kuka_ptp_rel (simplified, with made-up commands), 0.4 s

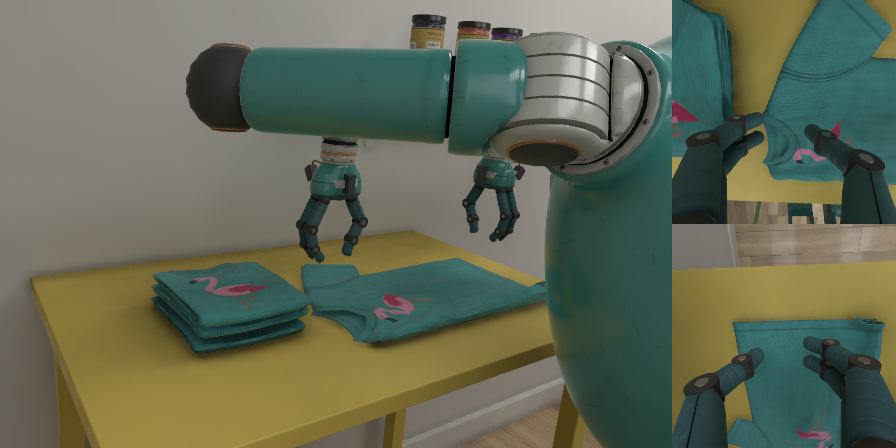R joints 99 67 -82 110 91 -78 -117, 472 -192 857, 0 0 -100, -100 -2 0, 43, tips 0 -31 145, 12 29 147, -12 29 147. L joints 90 65 -68 110 -93 86 -25, 471 189 860, 0 0 -100, 0 -100 0, 45, tips 0 32 146, 12 -30 147, -12 -30 147. Torso joints 427. Base. Camera -267 702 1138, 79 -56 -25, -56 -83 7

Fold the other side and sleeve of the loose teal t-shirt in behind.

R: PTP_REL {A1 -0.86, A2 -0.87, A3 -0.33, A4 -1.01, A5 -0.90, A6 0.70, A7 -0.24}
R: GRIP(46.1)
L: PTP_REL {A1 -1.10, A2 -0.94, A3 0.03, A4 -1.18, A5 -1.08, A6 -0.34, A7 14.18}
L: GRIP(48.5)
